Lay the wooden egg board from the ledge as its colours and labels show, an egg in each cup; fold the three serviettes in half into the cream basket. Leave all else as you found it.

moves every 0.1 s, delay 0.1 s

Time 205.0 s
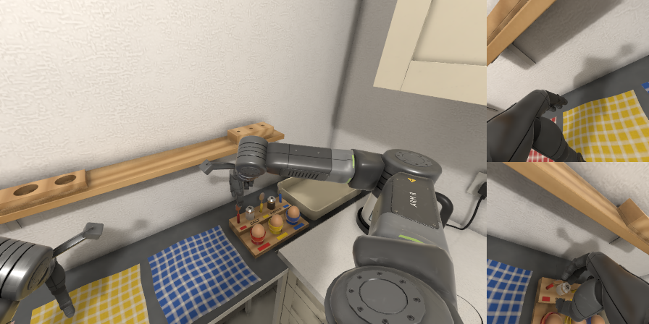C530 R498604377500600500479500598042t515518626i524577627m506573626r490539570l479538561e581559337 L407614313500600500575500434096t515512623i521394624m504394625r487393622l472396602e411604228 E451530

Rt500470498i497527498m498530500r497539553l497524545
Rt500479496i498518496m498524498r497564538l491559538
Rr500547514l492561515
Rm499505499r501524500l497535497
Rr500512498l501513494
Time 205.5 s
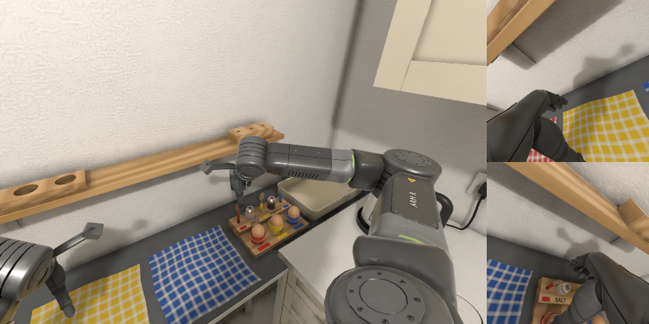C530 R498604377500600500479500598096t515488623i521605624m504605626r488599623l471599605e581559337 L407614313500600500575500434096t515512623i521394624m504394625r487393622l472396602e411604228 E451530

Rl501506497 E502502
E516517
E537541
E554561
E555562
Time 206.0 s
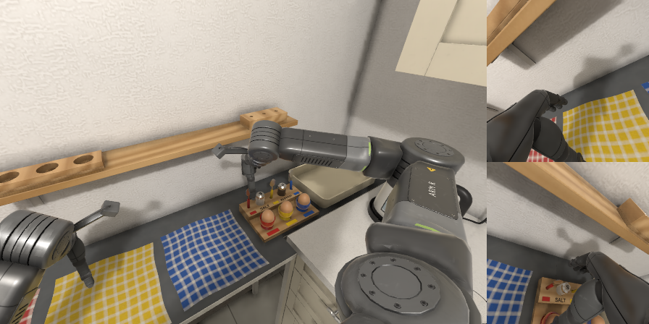C537 R516601377500600500491500600096t515488623i521605624m504606626r487607622l472604602e594556328 L418611324500600500567500426096t515512623i521394624m504394625r487393622l472396602e412601240 E458537

E538543
hold
hold
hold
hold
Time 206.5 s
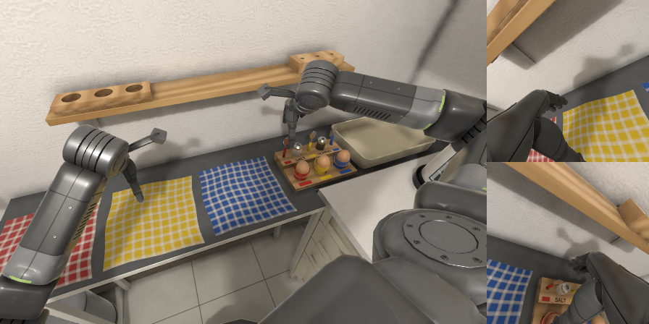C546 R536597376500600500504500600096t515488623i521605624m504606626r487607622l472604602e607552317 L432607337500600500557500418096t515512623i521394624m504394625r487393622l472396602e415598254 E466546

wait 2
R497499497500498500500t500508502i500497501m500497500r500497500l500498501 L504500500500501500500t500497501i500503501m500503500r500503500l500502501
R495501494500496500500t500514502i500491501m500492500r500491500l500494503 L509500501500503500500t500492501i500508501m500509500r500509500l500506503e498496502
R493502492500493500500t500515501i500489501m500489500r500488500l500492504 L515502502500505500500t500488501i500511501m500512500r500512500l500508504e496492504
R491503490500490500500t500511500i500489500m500489500r500488500 L519502503500507500500t500488500i500512500m500512500r500512500e494489505
R487504487501487500500t500509500i500489500m500489500r500488500l500496502 L526504504500508500500t500489500i500511500m500512500r500512500l500505502e498490507
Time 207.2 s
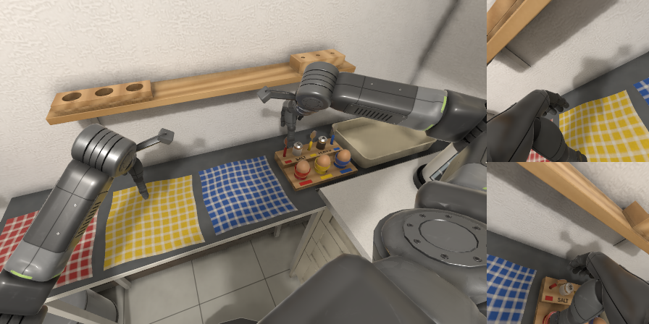C546 R534598374500600500495500600075t515504625i521593626m504594626r487594622l472596606e607552316 L437608338500600499551500414078t515500624i521407626m504406625r488406622l472403606e413595255 E466546

R486505485501485500500t500510500i500489500m500489500r500488500l500493503 L530504505501510500500t500488500i500511500m500512500r500512500l501507503e505494508
R485505485500483500500t500505500i500490500m500488500r500490500l500488503 L533505506501511500500t500498500i500500499m500503500r500506500l501509503e512499508
R486505485500483500500t500503500i500496500m500495500r500495500l500491502 L533505506500511499500t500487500i500505500m500502500r500504500l500510502e515500509
R487507486500483501500t500502500i500497500m500496500r500497500l500495500 L534505506500511499500t500499500i500502500m500502500l500503500e513497510
R489508488500484501500l500497500 L532505506500510500500t500497500i500506500m500505500r500504500l500503499e506490511
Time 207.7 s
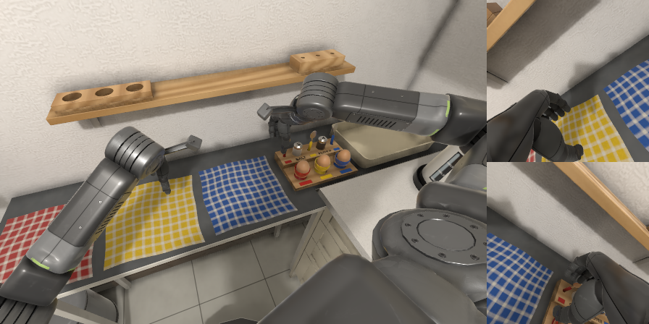C546 R527602367500600500467500594054t515512625i521581626m504581626r488581622l472584609e608552314 L453612341500600500535500406054t515486625i521417625m504416625r488417622l472415610e418593259 E466546

R490511489500486500500i500498500 L532504506501510500500t500498500i500502500m500501500l500503500e502483512
R491516489500487500500t500506499i500495499m500497499 L532505506501511500500t501479497i500510499m500504499l500503500e500479513
R494523491500490500500t500501500i500500499m500500499 L532504506500512499500t500499500i500502500m500502500e501477513
R498527493500492500500i500501500 L531506506500512499500e502478513
R500529495500493500500t500498500m500501500 L529509506500511500500e504479512
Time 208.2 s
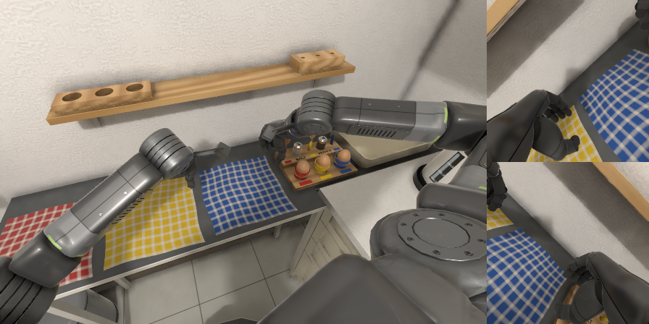C546 R523612363500600500448500586049t515515625i521578625m504579625r488580622l472582610e609552314 L470615345500600500516500401045t515482624i521422625m504420625r488420622l473418609e418583266 E466546

R501530497500494500500 L525515504500509500500e505482511
R501530498 L519521503e504485508
R500529498 L511527501e504490506
R499526498 L505528500e504499502
R499523499 L501526499e504507499
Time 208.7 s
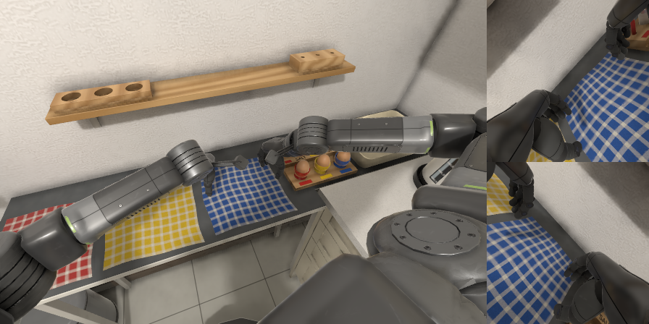C546 R523627362500600500444500583050t515514624i521579625m504579625r488580622l472582610e608555315 L478626347500600500508500400049t515485625i521421625m504420625r488420622l473418609e420577269 E466546

R499519499 L500522498
R500515499 L500517498
R500511499 L500512499
R500508499 L500509499
hold
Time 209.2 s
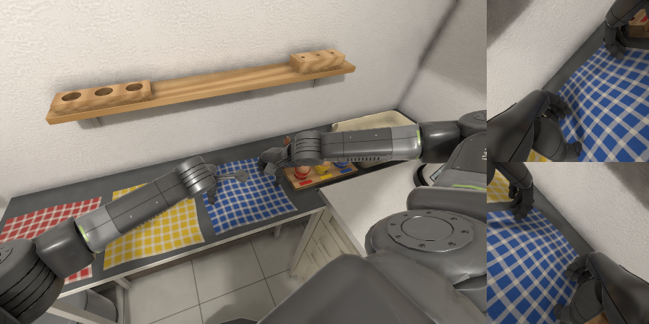C546 R524635362500600500444500583050t515514624i521579625m504579625r488580622l472582610e606557316 L479635347500600500508500400049t515485625i521421625m504420625r488420622l473418609e421581268 E466546

L499501499
hold
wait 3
L499498498
L499497497
R499499499
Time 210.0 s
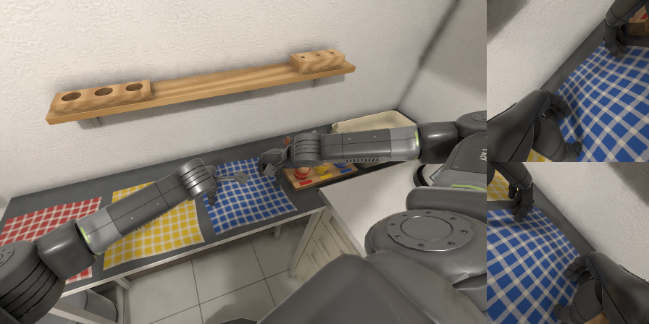C546 R523635362500600500444500583050t515514624i521579625m504579625r488580622l472582610e606557316 L478635347500600500508500400049t515485625i521421625m504420625r488420622l473418609e421582268 E466546

hold
L500499499
R500499499
R500500499 L500500499
R500502499 L500503499501501500500
R500504498 L501505500
R500505498 L500506500
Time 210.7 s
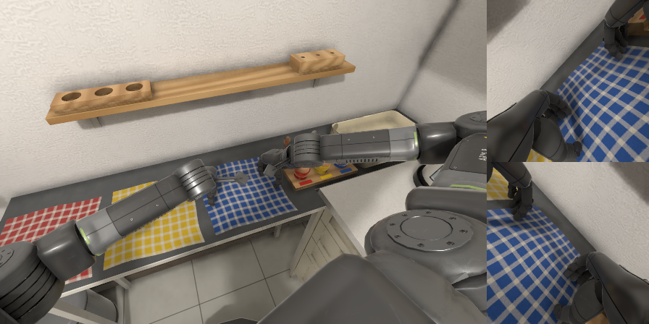C546 R524636362500600500444500583050t515514624i521579625m504579625r488580622l472582610e606558317 L479636347500600501507501400049t515485625i521421625m504420625r488420622l473418609e421582268 E466546

R501505498501499500500 L501506500
R501505499 L501506499
R501505499i500501500 L500506499
L500505499
R500503499 L499504499
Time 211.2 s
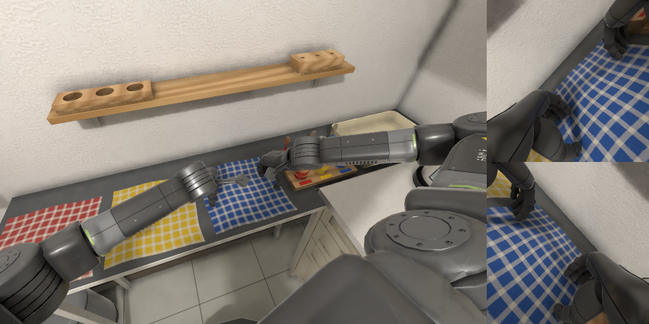C546 R524637363500600501443499582050t515515624i521579625m504579625r488580622l472582610e606558318 L479637348500600501507501400049t514485624i521421625m504420625r488420622l473418609e423583269 E466546

Lt502501500
L499503499m500501500
R500502499 Li500499500
hold
Lt503501500
R500501499t500499501
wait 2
Rt500505500i500495500m500496500r500495500l500497500 Lt501495500i500505500m500505500r500505500l500505500
hold
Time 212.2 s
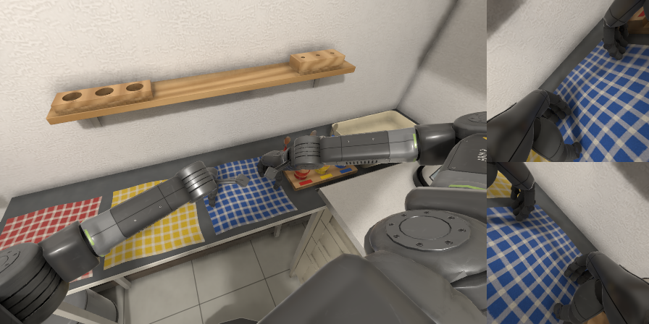C546 R524637363500600500443500582048t515515625i521578625m504578625r488579622l472581610e606558317 L479637348500600501507501400049t514486624i521422625m504421625r488421622l473420609e422583268 E466546

Ri500495500m500496500r500495500l500497500 Lr500505500l500505500
R500502500t500505499i500495500m500496500r500495500l500497500 Lt501495500i500505500m500505500r500505500l500505500
Ri500495500m500496500r500495500l500497500 Lm500505500r500505500l500505500
Rt500505500i500495500m500496500r500495500l500497500 Li500505500m500505500r500505500l500505500
Rt500501500i500495500m500496500r500495500l500496500 Lt501495500i500506500m500505500r500505500l500505500
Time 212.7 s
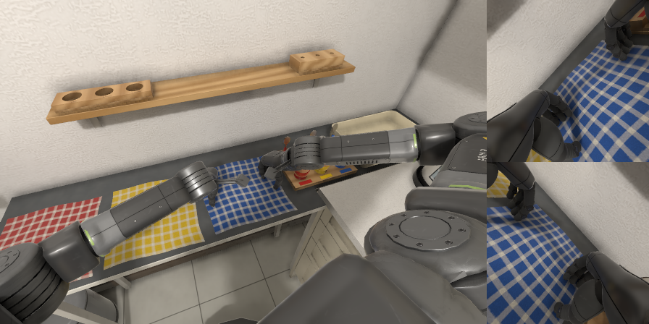C546 R524637363500600500443500582040t515516624i521571626m504571625r488570622l472576610e606558317 L479637348500600501507501400042t514484624i521426626m504427625r488430622l473428609e422583268 E466546

Rt500501500i500494500m500496500r500495500 Lm500505500r500505500l500505500
Ri500494500m500496501r500495500l500496500 Lt501495500i500507500m500506500r500505500l500505500
R500501500i500494500m500496501r500495500l500496500 L499503498t501494500i500502499m500505500r500505500l500505500
Ri500493500m500495500r500495500l500495500 L499503498m500505500r500505500l500505500
R500502499i500492499m500494499r500495500l501494500 Lt500494500m500505500r500505500l500505500
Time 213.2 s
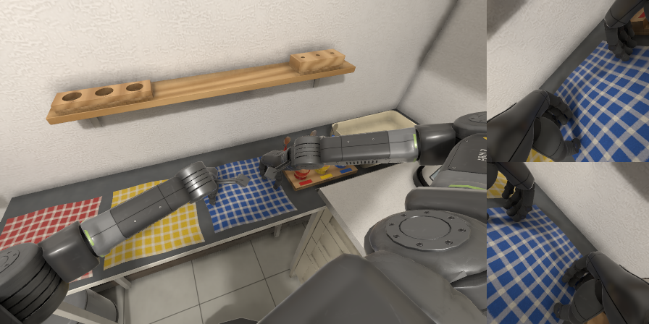C546 R524637363500600501443499582034t515516625i521566627m504565626r488562622l472569610e606558317 L479637348500600501507501400033t515479624i521429625m504434626r488438622l472436609e422583268 E466546

Ri500495499m500494500r500495500l501494500 Lt500494500m500506500r500505500l500505500
Rm500495500r500495500l500494500 Lt500493500m500501500r500505500l500505500
R501503497m500495500r500495500l500494500 Lt501493499i500499500r500505500l500505500
Rm500494500r500494500l500494500 Lt501492499r500506500l500505500
Rm500495500r500494500l500494499 L499502498r500506500l500505500
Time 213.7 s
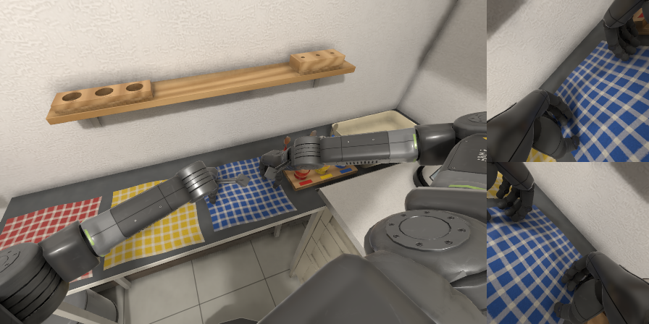C546 R524637363499600501443498582029t515517624i522565626m504556626r488554622l472560610e606558317 L479637348500600501507501400027t515474625i521428625m504435626r488446622l472444609e422583268 E466546

Rm500494500r500494500l500494499 Lt500494500r500506500l500505500
Rm500494500r500495500l500494500 L499502499t500495500i500499500r500505500l500505500
Rm500494500 L499503499t500495500
Rt500512499i499492498m500498499r500502499 Lt500493499
Rt501526494i499487496m501494496r500502499 L498503499t501486496i500506499m501505498r500485499l500488500
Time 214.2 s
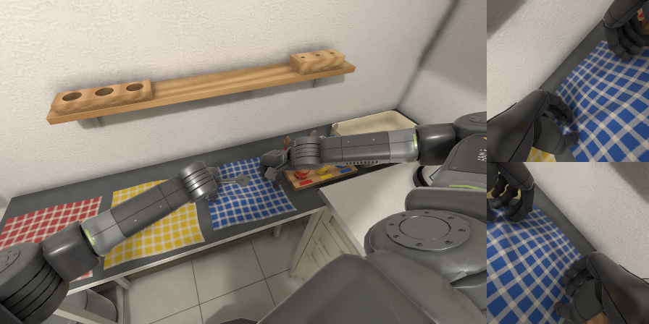C546 R524637363499600501443499582020t515520624i521560625m504550626r488548622l472552609e606558317 L479637348500600501507501400024t515470625i521427625m504435626r487453622l472451609e423583268 E466546

Rt503536488i499482493m501491494r500501500l500499500 L498502499t503473490i500513498m501509497l501485500
Rt504535487i499484494m501491496r500499500l500498500 Lt504467484i499518496m501511496
R498499500i499489496m501493498r500498500l500497500 L499501499t503477488m500509497r500497500l501496500
R499499499t499490505i500507503m499503503r500498500 L499499499t502484491i500512496m500508497r500501501
Rt499495505i501502503 Lm500509497l500502500
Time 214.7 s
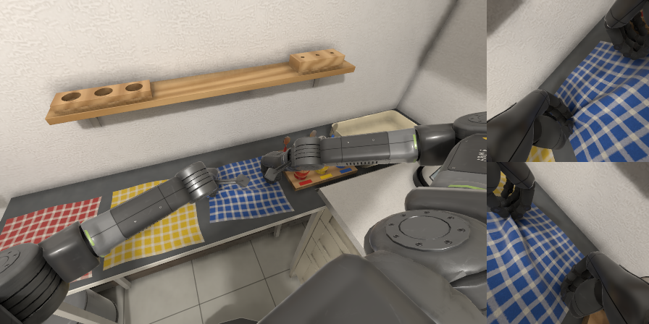C546 R524638362500600501443499582000t516540621i520551623m505543623r487547621l472549610e606558317 L479638347500600501507501400000t517449618i521436624m504440624r487439621l473437609e422583268 E466546

Rt499498504 Lt502484491i500513496
Rt499501502i501499502 Lr500501500
Rt499503501i501497500 Lt502483491l500501500
Rt499504500i500496499 Li499514496m500508497r500501500
R499501499t499506500
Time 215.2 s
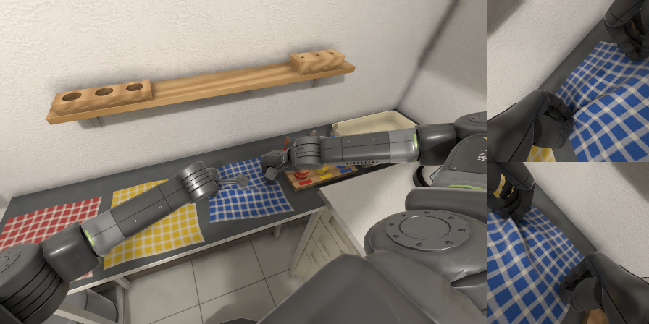C546 R524637363500600501443499582000t515540625i522550626m504547625r487547621l472548609e606558317 L479637348500600501507501400000t517448619i521435624m504442624r487441622l473439609e422583268 E466546

R499500499t500507499 Lt502483490i499515495m501509496r500501500l500501500
R498499500t500507499i500496499 Lt502482490r500501500
R498497500499500500500t501516494i499490496m501496498 Ll500501500
Rt503528486i498484493m501492496
R498497499t505537480i497479490m501490495
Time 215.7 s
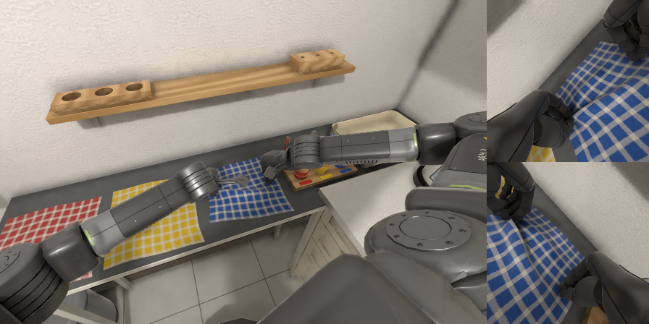C546 R523637362500600500443500582000t514543625i521549625m503546625r487547621l472548609e606558317 L479637347500600501507501400000t517448619i521436625m504442625r487442622l473440609e422583268 E466546

Rt506535481m502491495
Rt506534481
R500499499t501499500i500502500m499504500r500504500l500504500
Rt502497500i501503500
Rt501497500i501501500m501504500
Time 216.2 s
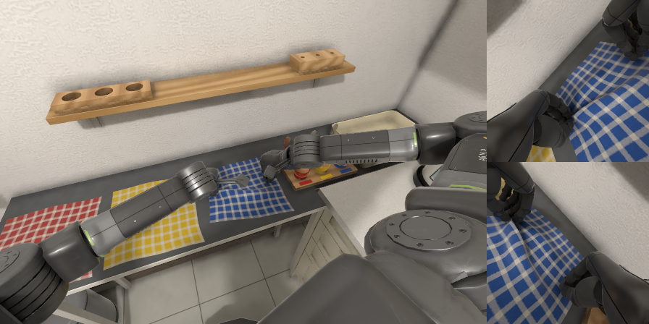C546 R523636362500600500443500582000t514543624i522552626m503549625r487550621l472551609e606558317 L479637347500600501507501400000t517448619i521435625m504442625r487442622l473440609e422583268 E466546

Rt501506498i500496499m500500499
R500500499t500504499i500496499m500500499
Rm500499500
R500499499i499497499
Rm500499500
Rt500502499i499498499
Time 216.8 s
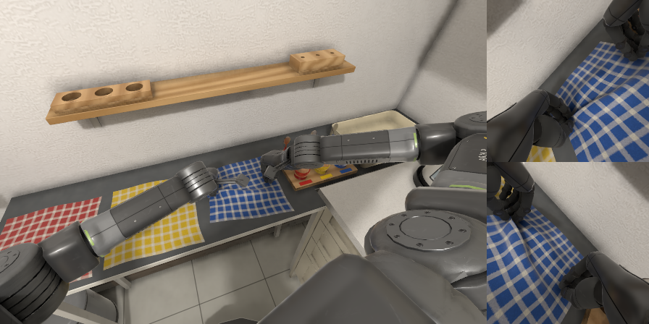C546 R524637362500600500443500582000t514543624i522552626m503550625r487551621l472552609e606558317 L479637347500600501507501400000t517448619i521435625m504442625r487442622l473440609e422583268 E466546

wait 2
Rt500497500i500502500m500504500r500505501l500505501
Rt500483502i501515502m499515502r500513501l498513502
Rt500471501i502527501m499524501r500523501l500527500
Rt500473500i500526500m501522500r500524499
Ri499515498m502515499
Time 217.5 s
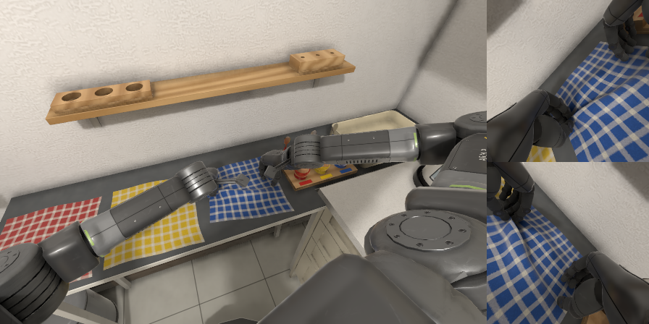C546 R523636362500600500443500582041t514518625i523577627m503572626r487573622l471577610e606558317 L479637347500600501507501400000t517448619i521435625m504442625r487442622l473440609e422583268 E466546

Rm501509499r500509499l501507499
Ri499501499
Rt501500500i499500500
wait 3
R499500499
R499503499501501499500
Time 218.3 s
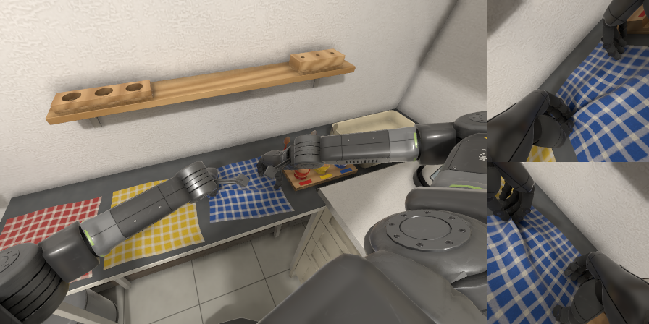C546 R523636362500600500443500582054t515512624i521581626m504581625r487582621l472584610e606558317 L479637347500600501507501400000t517448619i521435625m504442625r487442622l473440609e422583268 E466546

R498505499
R498505499
R499505499
hold
R500504499
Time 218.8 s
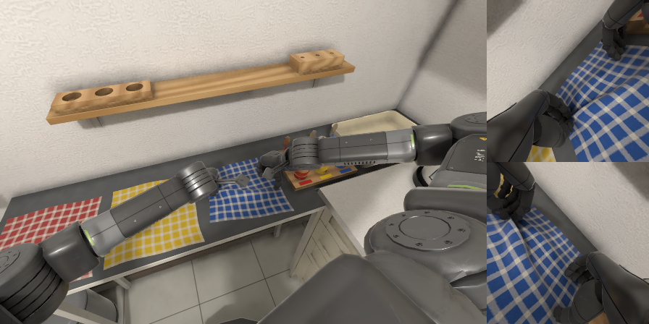C546 R523637363500600501444500583054t514511624i521581625m504581625r487582621l472584610e605559318 L479637348500600501507501400000t517448619i521435625m504442625r487442622l473440609e422583268 E466546

R500503499t502502501m501501501
hold
Ri500502500m501502501
Rt502502500i500501500
R499503498
Rt501503500
Ri500499500m500502500
Rt502503500
Rm500502500
hold
Rm500501501r500499500
Rt501505500i500495500m500496501r500495500l500496500
Rm500495500
Ri500495500m500495500r500495500l500496500
